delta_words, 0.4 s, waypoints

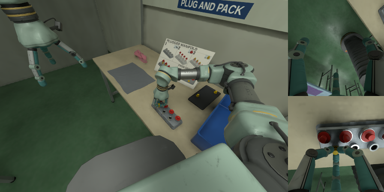R 100 539 406, 0 100 0, 2 0 -100, 10, tips 0 -14 145, 11 6 145, -10 6 145. L -314 217 332, 0 100 0, 94 0 34, 142, tips 0 82 147, 71 -41 147, -71 -41 147. Base. Head -20 48. Camera 602, 0 75 66, 100 0 0

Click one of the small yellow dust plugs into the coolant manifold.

R up 2 tipaway 0 open 6t500496500i503502500m497502500 L near 1 tipaway 0 B500500500
